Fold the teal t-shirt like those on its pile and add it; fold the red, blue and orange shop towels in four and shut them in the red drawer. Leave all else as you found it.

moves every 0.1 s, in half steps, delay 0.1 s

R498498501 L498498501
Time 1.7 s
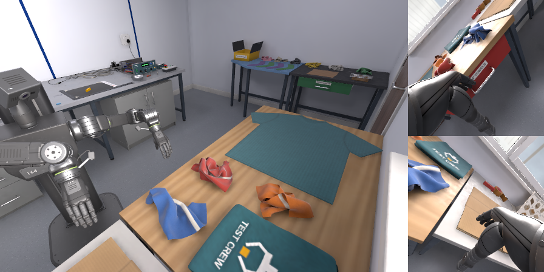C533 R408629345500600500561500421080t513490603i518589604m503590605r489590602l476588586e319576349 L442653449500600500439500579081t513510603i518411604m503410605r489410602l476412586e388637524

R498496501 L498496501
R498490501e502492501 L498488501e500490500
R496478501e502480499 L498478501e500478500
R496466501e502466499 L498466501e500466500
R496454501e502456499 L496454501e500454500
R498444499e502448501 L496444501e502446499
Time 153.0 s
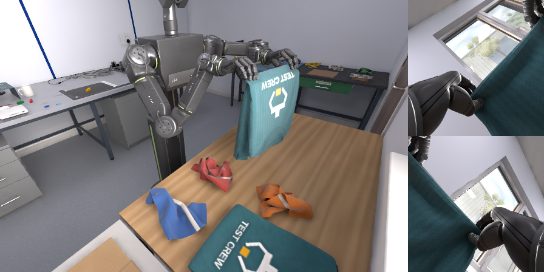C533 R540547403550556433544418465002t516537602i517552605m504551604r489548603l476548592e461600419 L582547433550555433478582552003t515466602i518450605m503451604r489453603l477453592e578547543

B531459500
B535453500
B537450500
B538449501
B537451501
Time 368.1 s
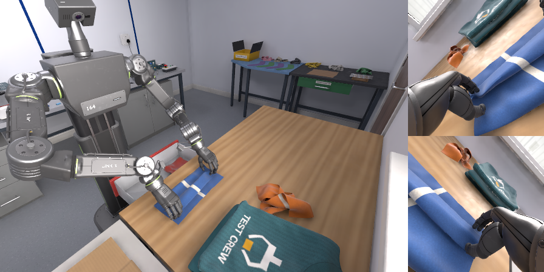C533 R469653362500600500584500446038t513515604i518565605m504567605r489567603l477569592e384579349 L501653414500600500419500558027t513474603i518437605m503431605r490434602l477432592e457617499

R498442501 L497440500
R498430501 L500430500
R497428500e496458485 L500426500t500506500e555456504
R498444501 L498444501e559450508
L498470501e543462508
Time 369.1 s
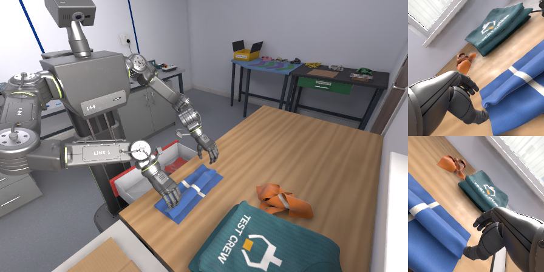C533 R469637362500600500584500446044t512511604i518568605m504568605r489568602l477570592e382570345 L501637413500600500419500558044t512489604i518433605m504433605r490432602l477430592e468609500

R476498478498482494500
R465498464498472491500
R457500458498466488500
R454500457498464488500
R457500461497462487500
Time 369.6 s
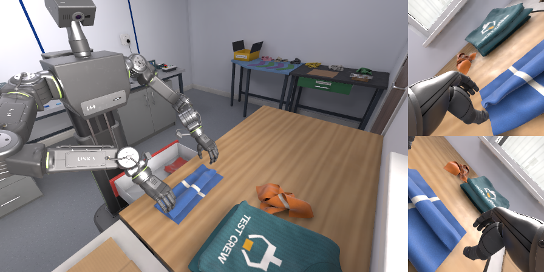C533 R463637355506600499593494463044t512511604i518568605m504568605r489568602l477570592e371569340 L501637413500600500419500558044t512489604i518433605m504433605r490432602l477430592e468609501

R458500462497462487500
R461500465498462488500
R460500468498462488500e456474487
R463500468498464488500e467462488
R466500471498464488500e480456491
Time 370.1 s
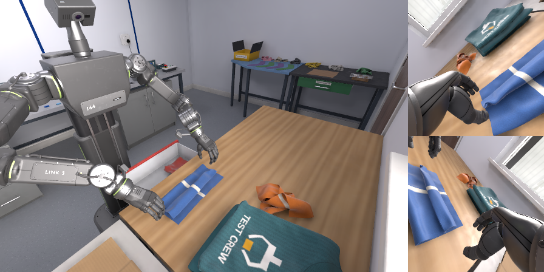C533 R456637348514599500598486488044t512511604i518568605m504568605r489568602l477570592e361566337 L501637413500600500419500558044t512489604i518433605m504433605r490432602l477430592e468609501

R467500476498464488500
R469500479500466487500
R472502479500468484500
R471504477502470483500
R471506480504472483500e527466504
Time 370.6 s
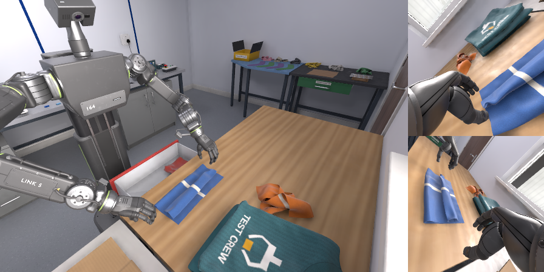C533 R449638343525597504596475515044t512511604i518568605m504568605r489568602l477570592e360553336 L501637413500600500419500558044t512489604i518433605m504433605r490432602l477430592e468609500

R470508483506472482500e515490503
R471512487507470484500e504514499
R471516490507470484500e500530500 Le499500496
R472518492507470484500e497542500
R474520493506470482500e494544502
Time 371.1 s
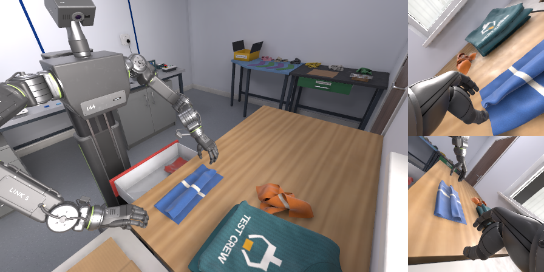C533 R444640340534593514587463532044t512511604i518568605m504568605r489568602l477570592e361553336 L501637413500600500419500558044t512489604i518433605m504433605r490432602l477430592e468609500

R475520495506470482500e495550504
R477518498504476486500
hold
hold
hold
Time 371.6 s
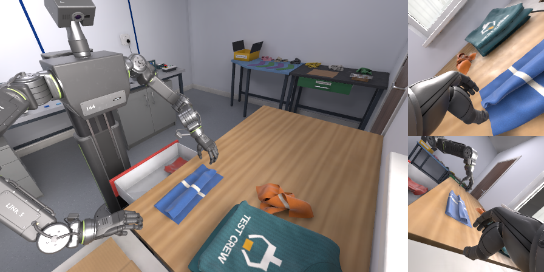C533 R440644339540588524576453544044t512511604i518568605m504568605r489568602l477570592e360562337 L501637413500600500419500558044t512489604i518433605m504433605r490432602l477430592e467609500

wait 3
R500498503
hold
hold
R510494509498510504500e494500499 Le507494499
R520488515498518510500e487494497 L498500501500502500500
R527484519496526514500e482492497 L499500498e515484503
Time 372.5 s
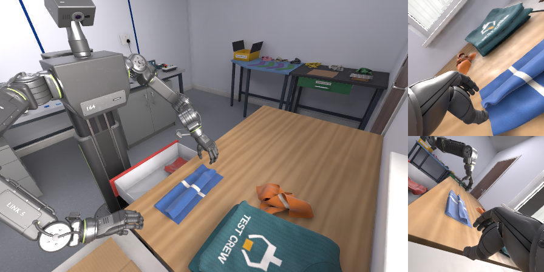C533 R441643340540589522578454543044t512511604i518568605m504568605r489568602l477570592e360562337 L501637413500600500419500558044t512489604i518433605m504433605r490432602l477430592e468609500

R528484521496528514500e482494497 L499500498500504500500e517484502
R529486523496530514500 L499500498500504500500e518482503
R529486523496530514500 L499502498500504500500e515484503
R528488524494530515500 L499502498500504500500e514484501
R527490527494528515500 L497502497500504500500e511486501
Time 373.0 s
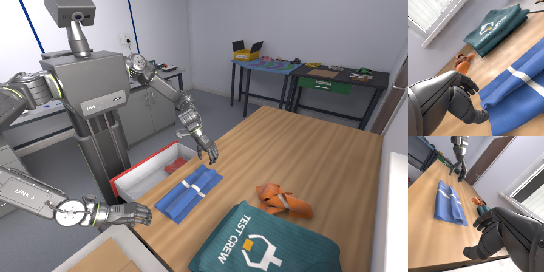C533 R447641344533593512590465526044t512511604i518568605m504568605r489568602l477570592e357560336 L501637413500600500420500561044t512489604i518433605m504433605r490432602l477430592e471606501

R527492527494528515500 L499502498500504500500
R526494528496528514500 L496502498500504500500
R524496529496530514500 L497502497500504500500
R526498531497530515500i500499500m500499500 L497504497500504500500t500499500i500501500r500501500l500501500
R525498534499530514500 L496504495498504501500
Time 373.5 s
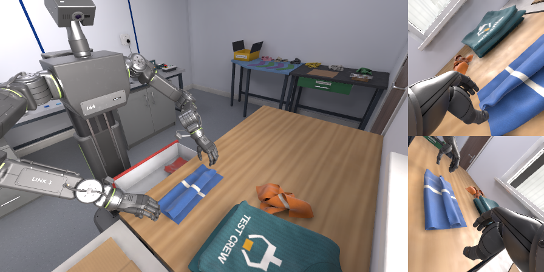C533 R453640349523597502597477504044t512511604i518568605m504568605r489568602l477570592e358563337 L500638412500600500422500563044t512489604i518433605m504433605r490432602l477431592e472604501

R527500535500532513500t500501500l500499500 L496506495497506500500i500500501l500501500
R529502538501534510500 L495508494t500494500i500502500m500501500r500501500
R530504540502534509500r500499500 L495510494499504498500t500498500m500502500r500502500l500501500
R532506541502534509500i500499500m500499500 L494512492499504498500t500496500i500503500m500501500
R532510541502534509500i500499500l500499500 L495512491499506498500t500501500i500501500m500502500r500502500l500502500
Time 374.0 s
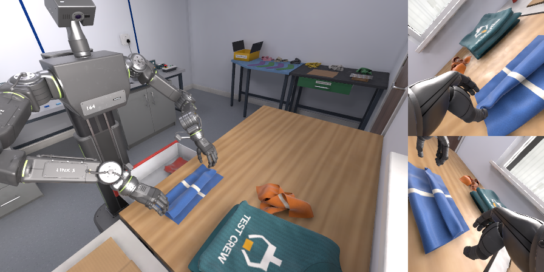C533 R460641357514599499597486480042t512512604i518567605m504567605r489567602l477569592e365570339 L500640410501600499425501566038t513485604i518435605m504434605r490434602l477432592e472605501

R530512543502534509500t501506500i500497500m500498500 L494514489499506498500
R529512541502534509500t500501500i500499500r500499500l500499500 L494516492t500501500i500501500m500502500
R525514536502534509500t500505500i500497500m500498500 L494516492499504498500t500495500i500503500m500501500r500501500l500501500
R523516530502534509500t500499500i500499500m500499500r500499500l500499500 L495518494499504498500t500498500i500502500m500502500r500502500
R516518523502534509500 L495518494499506498500t500496500i500502500m500501500l500502500
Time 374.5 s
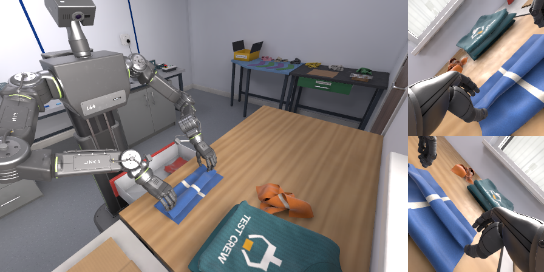C533 R465644364508600498591492458036t513516604i518564605m504565605r489566603l477568592e375575343 L499643408501600499427502568034t513483605i517438605m504436605r490436602l477434592e471606500

R511518517502532509500i500501500 L495520497t500501500i500499500
R506522511501522507500 L497522500i500499500
R502524506 L498526501500502500500
R500526503 L498526501
R497526500t500499500i500501500m500501500l500501500 L497526500t500501500i500499500m500499500r500499500l499499500
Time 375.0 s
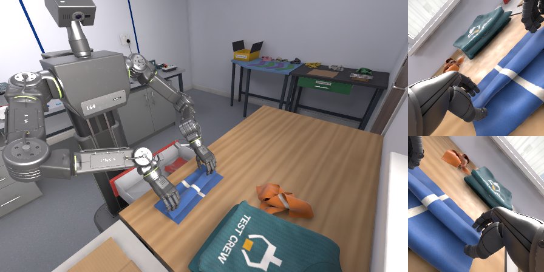C533 R467648367502600498582497443038t513514604i518565605m504564605r489566603l477567592e382580348 L499649408501600498429502570034t512484605i517437605m504437605r490437602l477435592e470607500

R497524500 L497522500
R499520498t500498500i500502500m500502500r500501500l500502500 L499520498t500502500i500498500m500499500r500498500l500498500
R500516500e507504505 L500516500i500499500m500499500
R502514499t500498500i500502500m500502500r500502500l500502500 L502514499t500503500i500498500m500498500r500498500l500498500
R502510499 L502510499
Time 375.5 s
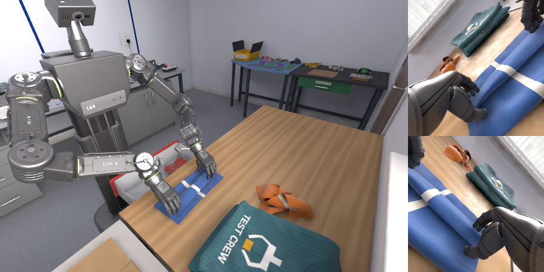C533 R468654367502600498582497443042t512512604i518567605m504567605r489567603l477569592e383583350 L499654407501600498429502570038t512486605i518435605m504435605r490435602l477433592e468609499

hold
R500502500 L500502500
Rt500497500i500502500m500503500r500502500l500502500 Lt500502500i500498500m500498500r500497500l500497500
Lt501503500
Rt500497500m499504500 L500500500i500498500
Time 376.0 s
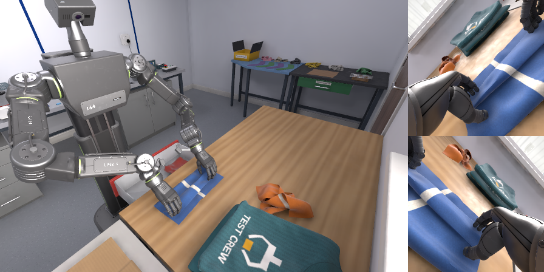C533 R468654366502600498582497443045t512510604i518569605m504568605r489569603l477572592e383583350 L499654407502600498429502570042t512488604i518433605m504433605r490432602l477430592e468609499

hold
R499500498t501496500i500502500m499504500r500502500l500501500 Lt500504500i500498500m500498500r500498500l500499500
Rt501495500i500502500m500504500l500502500 L499500498t500505500i500497500m500497500l500498500
R500500497t501495500i500502500m500504500r500503500 L502500496t500505500
R503500497t500494500i500503500m500504500r500503500l500502500 L505500496t500507500i500496500m500496500r500497500l500497500
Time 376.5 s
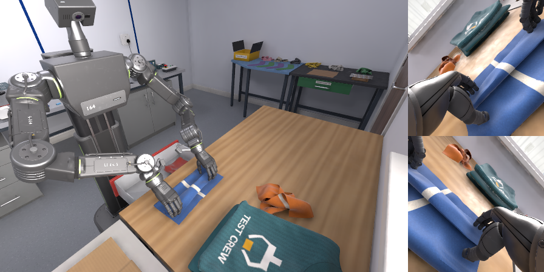C533 R468654366502600498582497443051t513507604i518571605m503572605r489571603l477574592e383583350 L499654407501600498429502570048t512491604i518431605m503430605r490430602l477428592e468609499

R505500496t500494500i500503500m500504500r500503500l501500500 L505500496i500498500m500498500
R505500496t500494500i500503500m500505500r500503500l500502499 L506500495t501508500i500496500m500496500r500496500l500498500
R503500495t500494499i500504500m501505500r500503500l500503499 L506500495r500497500l500498499
R505500496m501505500r500503500l500503499 L506500495t501508499i500495500m500495500r500495500l500496499
R505500496t500494499i500504500m501506500r500504500l500503499 L506500495i500496500m500495500
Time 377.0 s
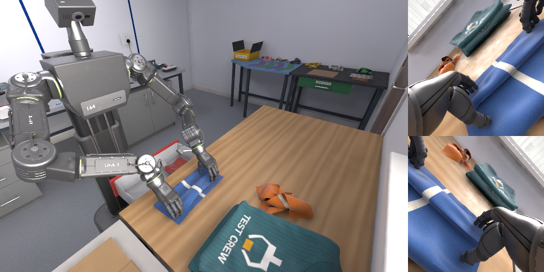C533 R469654365502600498582497443064t513500604i518575605m503578605r489576603l477577591e384583351 L501655406501600498429502570060t513499605i518426605m503426605r490425602l477425592e469609497

R505500496l500503499 L503500495t500507499i500494500m500494500r500496500l499494498
Rt500498500i500504500m500505500r500503500l500504499 L503500495i500495499m500494500r500497500
R503500497t500501501r500502500 L503500497i500494499m500493500r500496500l500496498
Lt499501500m500494500l500497499
Rt500502501m499501501 Lt499500500i500499500l500498499
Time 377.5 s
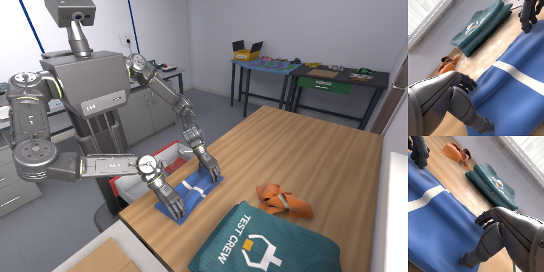C533 R470655364502600498582497443073t513496604i518580605m504584605r489580603l477580590e385583351 L502655405502600498429502570077t513506604i518417605m503417605r490419603l477420590e469609496

Rm499500501 L500498500t499499501
Rt500503500i500499500r500499500l500501500 Lt500498501i500502501
R497500500t500510501i499495501m500497500r500496500l500498501 Lt500498501m500499501
R497496500t500517501i499492501m500495500 L497494500t500497501i500503501r500501500l499500500
R497490500t500518501i500491501m500494500l500497501 L497488500t500490502i500506501m500503501r500505500l500503501
